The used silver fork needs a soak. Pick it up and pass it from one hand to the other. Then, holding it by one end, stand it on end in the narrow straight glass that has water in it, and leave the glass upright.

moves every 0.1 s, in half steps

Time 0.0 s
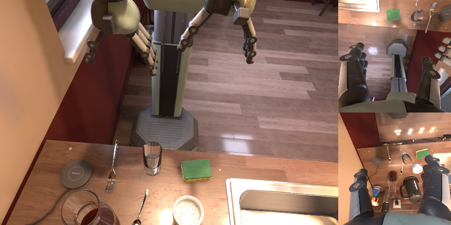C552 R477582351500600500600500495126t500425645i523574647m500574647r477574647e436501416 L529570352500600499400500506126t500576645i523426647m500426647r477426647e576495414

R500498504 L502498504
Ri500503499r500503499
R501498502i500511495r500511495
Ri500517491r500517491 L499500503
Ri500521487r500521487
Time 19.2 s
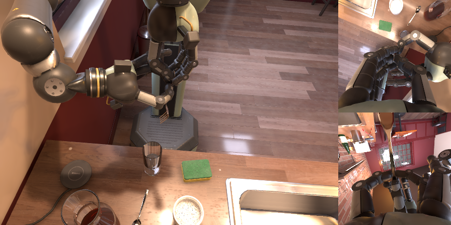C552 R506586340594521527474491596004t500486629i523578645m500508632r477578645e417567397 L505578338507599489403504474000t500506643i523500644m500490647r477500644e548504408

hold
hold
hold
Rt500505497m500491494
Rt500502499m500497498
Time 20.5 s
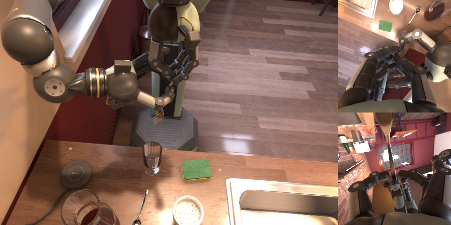C552 R506586340594521527474491596020t500479629i523587640m500517631r477587640e417567397 L506578338507599488403504474000t500506643i523500644m500490647r477500644e549504408

Rt500498500i500513491r500513491
Rt500501500i500510493r500510493
R500498504i500507495r500507495
R485498500499502503500t500497501i500505496m500504500r500505496
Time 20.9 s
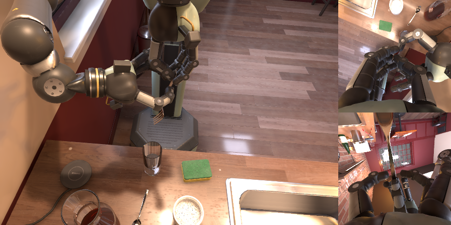C552 R505586339594521527474491596022t500479629i523599632m500519631r477599632e417567397 L506578338507599488403504474000t500506643i523500644m500490647r477500644e549504408

R469498494500502504500t500494501i500504497m500507500r500504497
R455506492499500513500t500494500 L502498504
R445514489499502522500e504438498 L502498504500502500500
R446522491500502529500 L501502502499506498500
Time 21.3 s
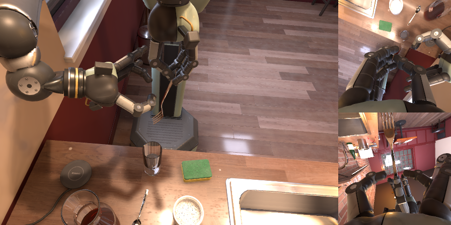C552 R494589336591532526477488597034t500473629i523603629m500526631r477603629e416558397 L505578338507599488403504475000t500506643i523500644m500490647r477500644e549504408

R448528492499502533500 L500504500498512496500
R456528493498504534500 L498508496496518495500t500492497m500515494
R463532495498504534500 L498510495496524495500
R465534496498502536500 L495512494495530494500
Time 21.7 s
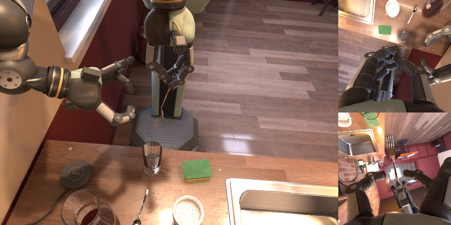C552 R483597334581554523483484597035t500473629i523603629m500526631r477603629e418548397 L504580337509598485401507491000t500506644i523500644m500491647r477500644e547504409

R467532495500502535500 L492514492494534492500
R470532496499502533500 L492516492494534492500
R471534498498502534500 L494514492492532492500t500490496i500501500m500516493r500501500e492516488
R471534498498502534500 L492514492492532492500e499520483
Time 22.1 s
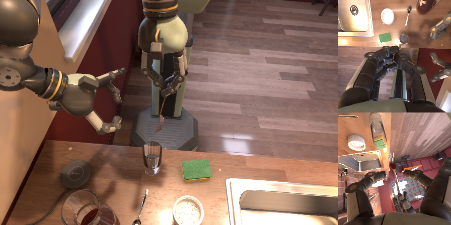C552 R475605332565573522489481598035t500473629i523603629m500526631r477603629e424541397 L502584334511597477402514516000t500506644i523501644m500491647r477501644e545505409

R475532498500502530500 L492514492494534492500e497518484
R482526499500502524500 L494516492494534492500
R487520501497502519500 L494516492494532492500e498512490
R493510503499502512500 L492514492494532492500e499516487
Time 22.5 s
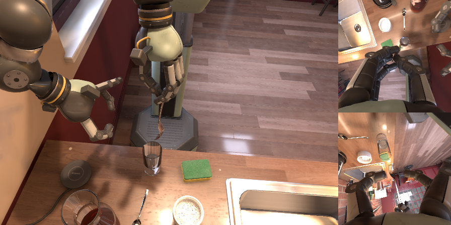C552 R471611331552583520493480598035t500473629i523603629m500526631r477603629e429539396 L500588331511595471411522539000t500506644i523501644m500490647r477501644e546507407

L493512494495530494500i500501499m500517492r500501499e500514489
L496510495496524495500e501510493
L498506496496516495500e499510492
L500502500497508497500
